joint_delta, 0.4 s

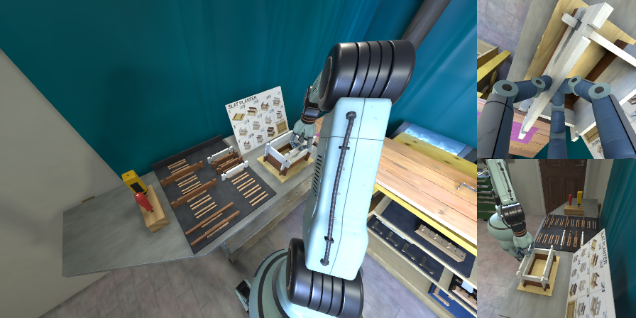R joints 51 26 95 6 53 -53, 325 -403 169, 1 -2 -100, 100 -2 1, 3, tips 0 -14 145, 6 5 142, -4 5 143. Torso joints 290. Base. Head -36 47. Camera 36 163 691, 55 -40 -73, -59 -81 0

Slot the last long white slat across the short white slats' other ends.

R499507505501487499525t500527482i472483474m528481472 B500500500
